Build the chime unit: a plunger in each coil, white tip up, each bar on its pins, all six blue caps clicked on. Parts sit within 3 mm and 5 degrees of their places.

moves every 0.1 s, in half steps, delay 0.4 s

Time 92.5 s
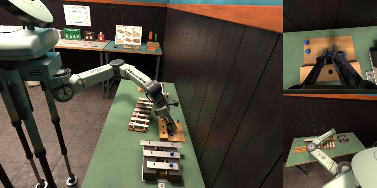C529 R548649422551586494488500401013e464600500

R497444475
R494456465
R491464457
R490472447e516476465
R488482438e518478460
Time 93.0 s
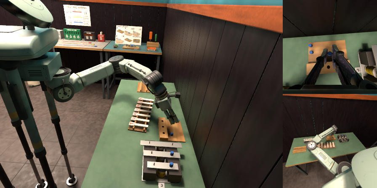C529 R547634420551586494488500401013e464593498

R484490422e526482446
R481494410e529486439
R480496403e532488429
R482500406e528490429
R484506422
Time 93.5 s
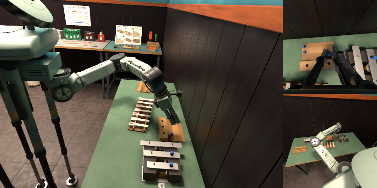C529 R545627407551586494488500401013e469587489

R488510444
R493514471
R497518490
R500514500
hold
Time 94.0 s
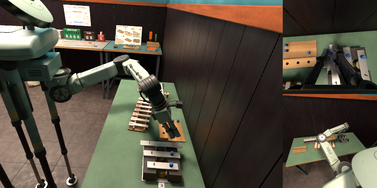C529 R540627384551586495488501401013e476584472

hold
hold
R500506500
R500512500
R500516500
R500514500
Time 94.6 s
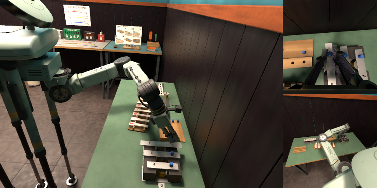C529 R540630382551586494488500401013e477586470

R500516500
R500520500
R500528500
R500532500
R500532500
